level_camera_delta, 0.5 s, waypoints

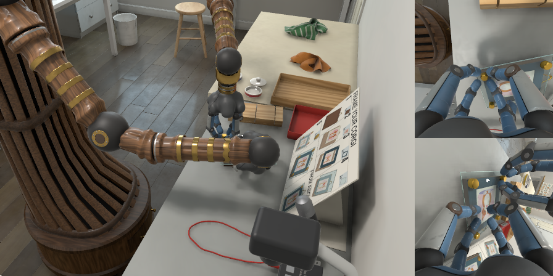R 151 771 872, 0 67 74, 69 -54 48, 28, tips 0 -23 178, 24 0 179, 0 24 179, -24 0 179. L 74 778 980, 0 100 0, 84 0 55, 25, tips 0 22 179, 23 0 178, 0 -22 179, -23 0 179. Base. Camera 822, 1 63 77, 100 -2 0

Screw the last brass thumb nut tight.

R498510502500500501509t500493504i500500500m499500500r481489505 L501501499500390500499t500500500i501500501m500501500r501500500 B500500500
